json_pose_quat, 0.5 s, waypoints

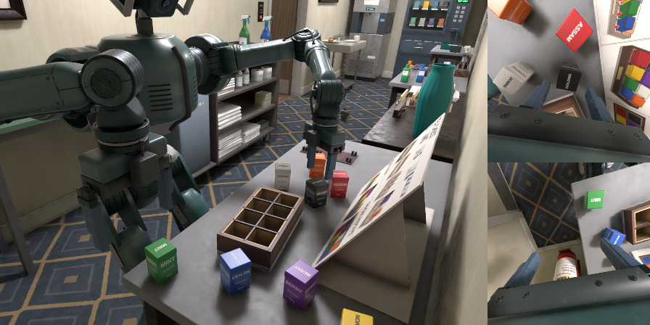R 382 -367 220, 1 0 -100, 0 100 0, 110. L 475 161 109, 1 0 -100, 88 -48 1, 64. Base. Camera 732 -622 516, -48 76 -44, 84 55 2
{"right": {"position": [0.382, -0.367, 0.220], "rotation": [0.004, 0.000, 1.000, 0.000], "gripper": 0.110}, "left": {"position": [0.475, 0.161, 0.109], "rotation": [0.003, 0.861, 0.509, 0.003], "gripper": 0.064}, "base": [0.000, 0.000, 0.000]}

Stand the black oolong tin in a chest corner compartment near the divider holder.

{"right": {"position": [0.382, -0.367, 0.219]}, "left": {"position": [0.475, 0.161, 0.076], "rotation": [0.003, 0.859, 0.512, 0.004]}}
